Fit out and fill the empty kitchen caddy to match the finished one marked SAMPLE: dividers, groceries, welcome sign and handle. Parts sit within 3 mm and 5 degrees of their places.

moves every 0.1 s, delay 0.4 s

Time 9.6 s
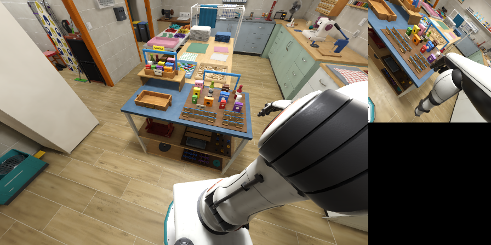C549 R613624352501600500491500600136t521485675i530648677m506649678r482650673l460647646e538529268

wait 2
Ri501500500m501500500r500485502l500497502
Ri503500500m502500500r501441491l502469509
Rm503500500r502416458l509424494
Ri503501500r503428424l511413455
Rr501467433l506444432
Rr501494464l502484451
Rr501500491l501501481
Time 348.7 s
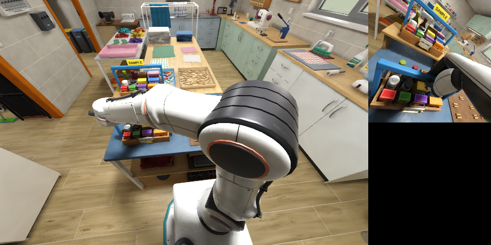C549 R441630369502599515519485597000t522561674i533574678m508573675r486561579l469560572e520531276

R502500493
R502499493
R501499494
hold
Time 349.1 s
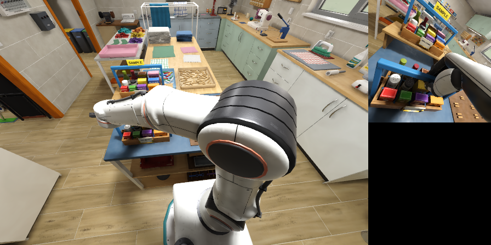C549 R442631368501599515519485597000t522561674i533574678m508573675r486561579l469560572e519531276

R501499498
hold
hold
R501500498
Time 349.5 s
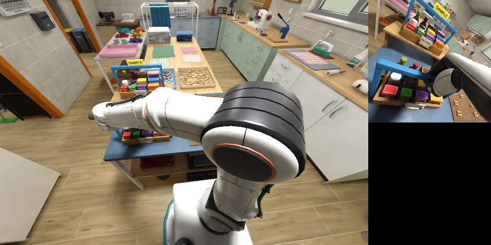C549 R442631366501599515519485597000t522561674i533574678m508572675r486561579l469560572e520531275

R501500496
R502500494
R502500492
R502500492
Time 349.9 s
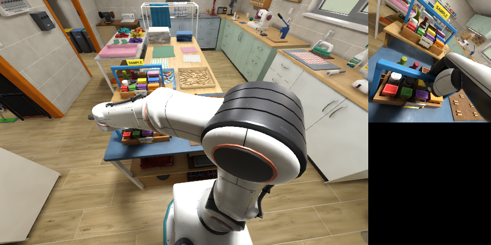C549 R442631366501599515519485597000t522561674i533574678m508572675r486561579l469560572e521531275

R502499493
R502499494
R502499496
R501499498
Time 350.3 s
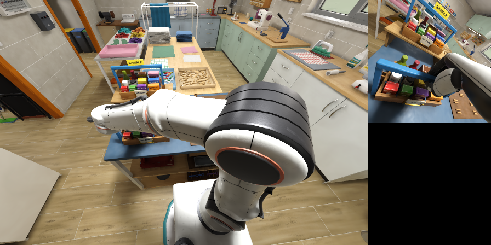C549 R442632363501599515519485597000t522561674i533574678m508572675r486561579l469560572e521530274

hold
hold
hold
R502499497t501506498i499495498m500498499
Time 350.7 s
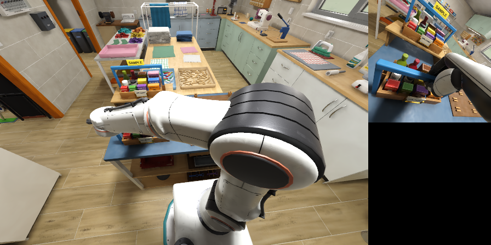C549 R442632361501599515519485597000t522561674i533574678m508572675r486561579l469560572e522530273

R502499495t499500500i500499500m500499500
R502499494t500499500i500501500m500501500
R502500495t500499500i500502500m500502500
R501499496499497500500t500498500i500502500m500503500
R501499498498494500500t500493501i501509501m500507501r500498503l501498503
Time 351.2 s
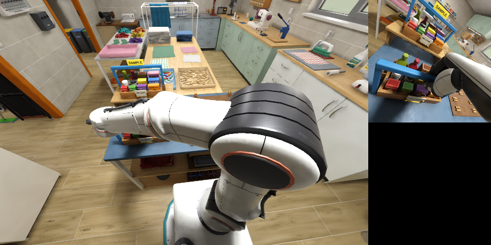C549 R442632360501599515519485597000t522561674i533574678m508573675r486561579l469560572e523530273

R502498500497490500500t500485501i500514500m500514502r500499505l500498504
R502498501497487500500t500486501m501513502r500496507l501497508
R502498501496485500500t499490501m501509502r500498508l500499505
R501497501496486500500i500503500m501504501r500500506
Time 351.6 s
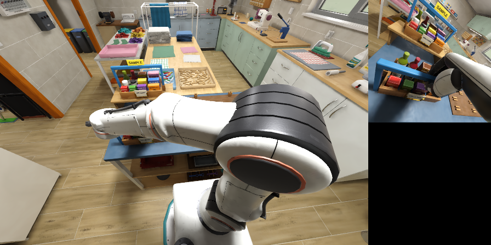C549 R442632358501599514516486598000t522558675i533576678m508575675r486561579l469560572e524530272

R501496501497489500500r500501505l500500502
R501495501498492501500m500501500r500500503l501500502
R502492500r500500503l501500502
R502489500r500499502l501500502
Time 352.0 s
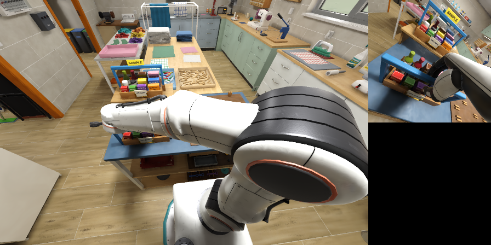C549 R442631358500600509497491600024t521544676i533590678m509589678r486557588l469557580e529529270

R501488499l500500502
R501488499l500499502
R501489500
R501489500l501499501
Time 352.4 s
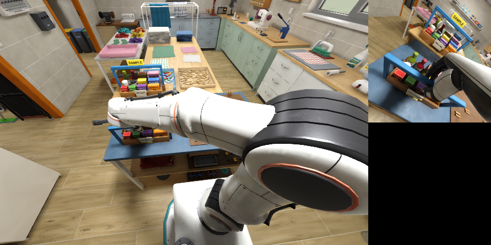C549 R442629358499600506487494599026t521543676i534591678m509590678r486558593l469557582e532529268

hold
R501497500
hold
hold
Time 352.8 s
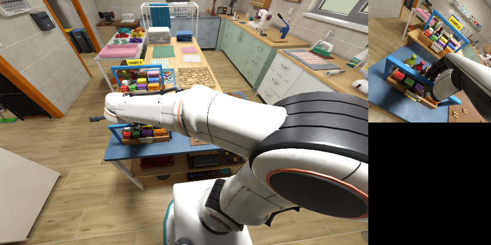C549 R442624358498600506487493599026t521543676i534591678m509590678r486557594l469556584e534529267

hold
hold
hold
hold
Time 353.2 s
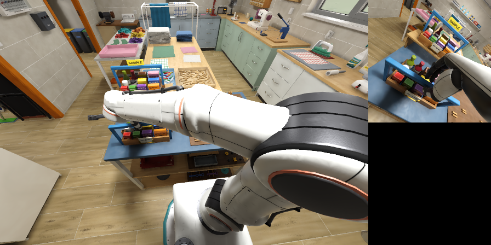C549 R442623358498600506487494599026t521543676i534591678m509590678r486557594l470555584e534529267

hold
Ri500499500m500499500
Rt500504500i500495500m500495500
hold
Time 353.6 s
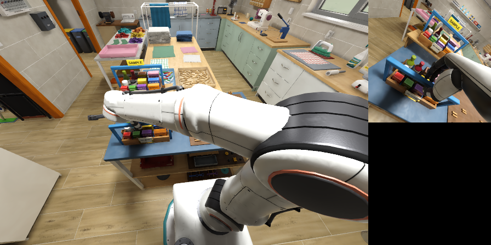C549 R442623358498600506487494599026t521543676i534591678m509590678r486557594l470555584e534529267

Rt500504500i500495500m500495500
Rt500504500i500495500m500495500
Ri500495500m500495500
Rt500499500i500495500m500499500
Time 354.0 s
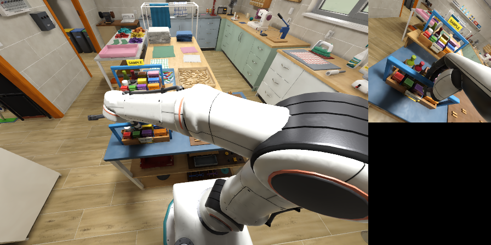C549 R442623358498600506487494599022t521544676i534588678m509588678r486557594l470555584e534529267

Rt501505498i500498499m500498498
Rt501514496i499496498m499495497r500501496l500501497
Rt502522494i498493497m499491496r500500496l501501496
Rt502520494i498492497r500500496
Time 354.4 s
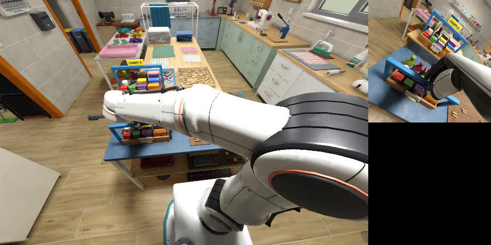C549 R442623358498600506487494599015t521546677i534583678m509583679r486557594l470555584e534529267

Ri498491497m500490496r500500496l501501496
Rr500500496
R501495500r500501496l500501497
R501489500r500501496l500501497
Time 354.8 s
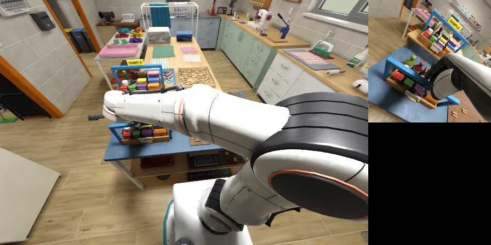C549 R442623358498600506487494599013t521549676i533583678m509583678r486557590l470556581e534529267

R501482500
R501476500r500501496l500501497
R501474504
R501477509r499501497l500501497
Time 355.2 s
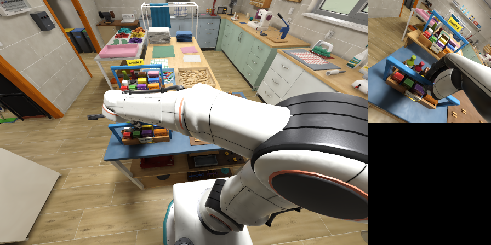C549 R442622358498600506487494599012t521549676i533583678m510583678r486557586l470558577e534529267

R500481516500501499500
R499487521500502499500r499502498
R499494523500502500500
R499497524
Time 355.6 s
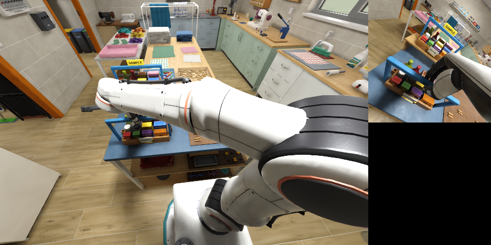C549 R442612360498600506487493599012t521549676i533583678m510582678r486558582l469559574e536529266

R500499520501501501500
R500500515
R501499508501501500500
hold
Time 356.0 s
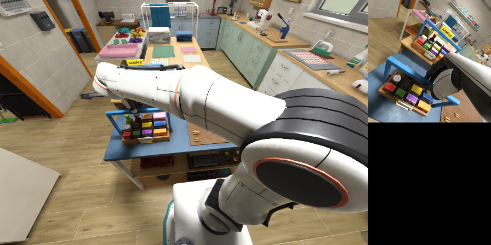C549 R442608369499600506490494599012t522549676i533583678m510582678r486560580l469559572e532529269

hold
R501499499
hold
R500500500
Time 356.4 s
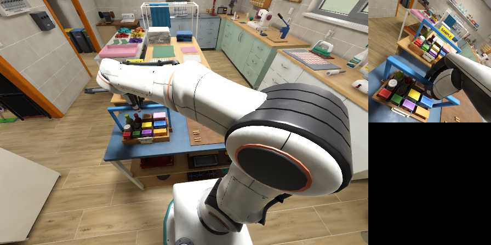C549 R441608374499600506491494599012t522549676i533583678m510582678r485560580l469559572e528530272

R500502501
R500504501499500500500
R501504501499499500500
R502502500
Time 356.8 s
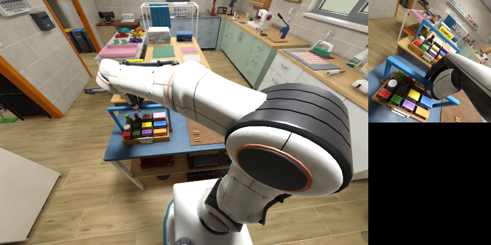C549 R441608374499600507491493599012t522549676i533583678m510582678r485560580l469559572e528530272

hold
hold
R501500500
R501501500
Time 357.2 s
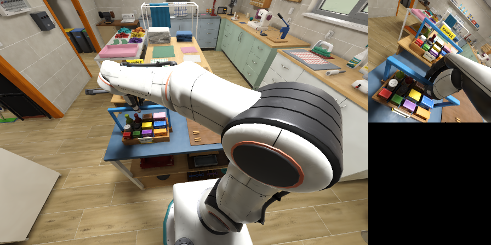C549 R441610375500600506490494599012t522549676i533583678m510582678r486560580l469559572e527530273

R501501500499500501500
R502500499
hold
hold
hold
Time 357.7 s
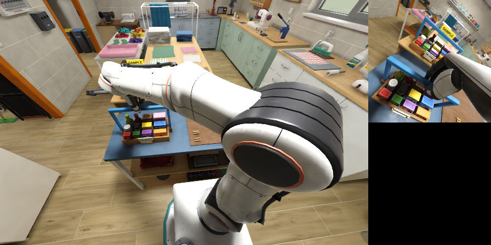C549 R441611375499600506490494599012t521549676i533583678m510582678r486560580l469559572e527530273

R501500499t501518494r500501499
hold
R501500500
hold
hold
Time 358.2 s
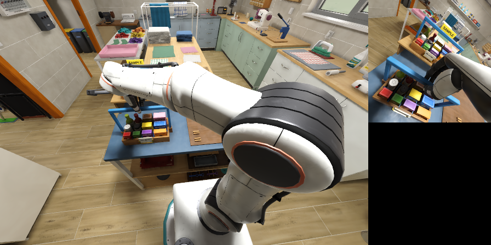C549 R441611375499600505490495599012t521549676i533583678m510582678r485560580l469559572e527530273

R502500500
R502501500
hold
hold
R501499499
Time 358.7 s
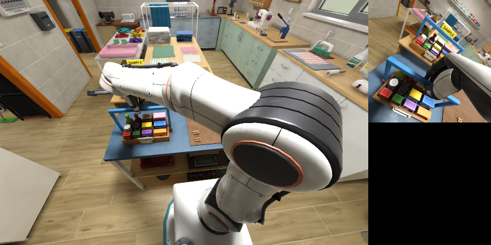C549 R441612375499600505490495599012t521549676i533583678m510582678r486561579l469559572e527530273

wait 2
R501503499
R501507499
R502510500
R502509500
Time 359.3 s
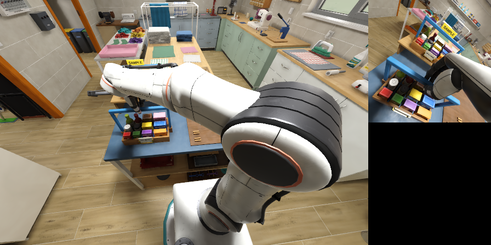C549 R441612375499600505490495599012t521549676i533583678m510582678r486561579l469559572e527530273

R501509500501500500500
R501510499
R501510499
R501507499
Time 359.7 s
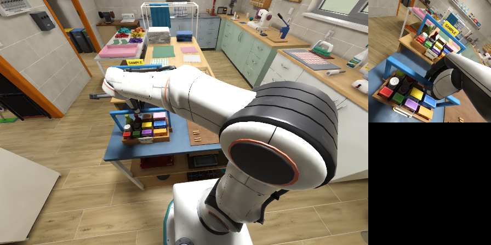C549 R441616375499600505490495599012t521549676i533583678m510582678r486561579l469559572e527530273

R502503499
hold
R501499500
hold
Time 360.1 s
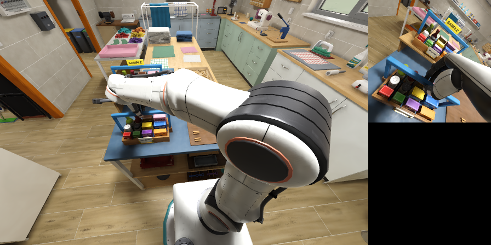C549 R441620375499600506490494599012t521549676i533583678m510582678r486561579l469559572e526530274

Rt500514496i499493498m499493498
Rt500505499i500498499m500498499
Rt500499500i500501500m500501500
R501500499t500499500i500501500
Rt500498500i500502500m500502500
Rt500498500i500502500m500502500
Rt500498500i500503500m500503500
Ri500503500m500503500r500499502l500499502
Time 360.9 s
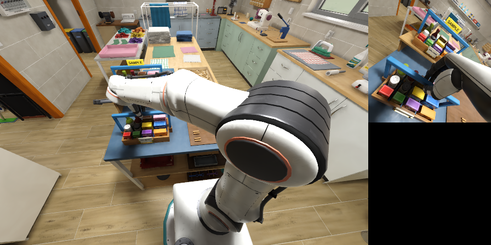C549 R441621375499600506490494599014t521548677i534584678m510583678r486561579l469559572e526530274

Rr500496504
Rr500497509l501497507
Rr500499506l501499504
Rr500500504l501498508
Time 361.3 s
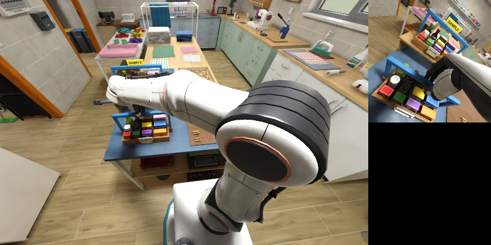C549 R441621375499600506490494599019t521545677i533586678m510586678r486561579l469559572e526530274

R501498500m499501500r500500503l501499506
R501492500
R502485500r500500503
R502482499r500500503l500500501
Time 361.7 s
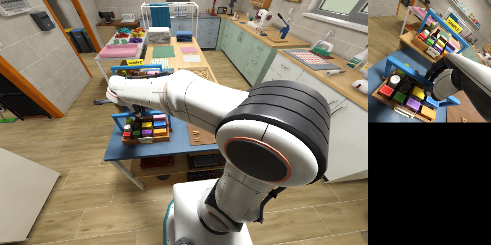C549 R441621375499600506490494599022t521545676i533588678m510588678r486557587l469557578e526530274

R501483499r500500503
R500489500r500500503
R501496500
hold
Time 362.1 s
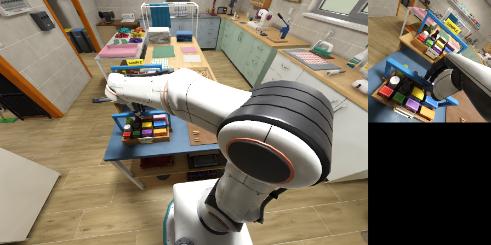C549 R441618375499600506490494599023t521544677i534588678m509589678r486557590l470556584e526530274

hold
hold
R507489498t500497500i500503500m500503500
R515479497t500491500i500509500m500508500
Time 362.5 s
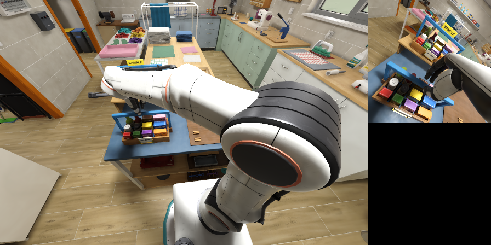C549 R441614375499600506490494599023t521544676i534588678m509589678r486557594l469556584e527530273

R529475494t501486500i500514500m500513500
R540478492t501483500i500517500m500516500
R546481490t500483500i500517500m500517500
R548485490t500488500
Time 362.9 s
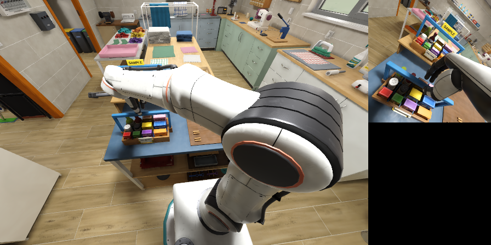C549 R442612374499600506490494599024t521544677i533589678m509589678r486557594l469556584e528530272

R550486490
R550487490
R548487490
R545488491
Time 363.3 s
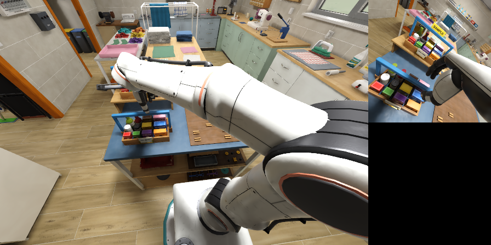C549 R457603371498600506490494599060t521526677i534608678m509607678r486557594l469556584e539529262

R537490493
R528493495
R515497497
hold
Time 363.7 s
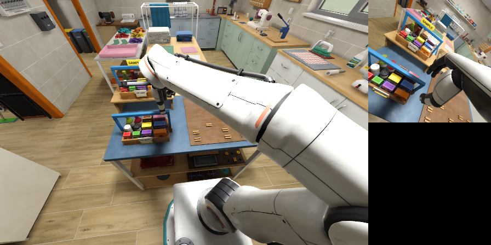C549 R477597367498600506490493599073t521519677i534613678m509613678r486557594l469556584e549532247

hold
hold
hold
hold
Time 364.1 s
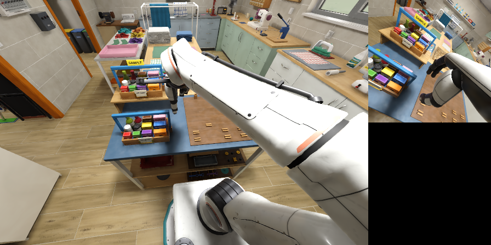C549 R489594364498600506490494599073t521519677i534613678m509613678r486557594l469556584e551535239

hold
hold
hold
hold
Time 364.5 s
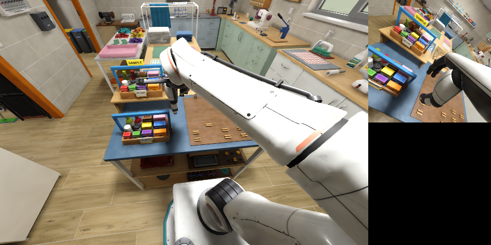C549 R489594364499600506490494599073t521519677i534613678m509613678r486557594l469556584e551535239

hold
hold
hold
hold
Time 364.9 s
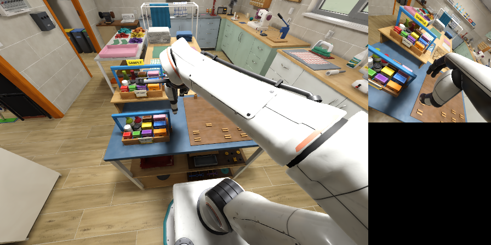C549 R489594364499600506490494599073t521519677i534613678m509613678r486557594l469556584e551535239

hold
hold
hold
hold
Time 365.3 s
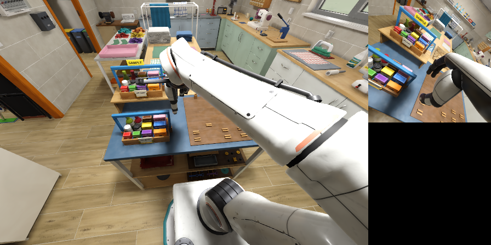C549 R489594364499600506490494599073t521519677i534613678m509613678r486557594l469556584e551535239

done
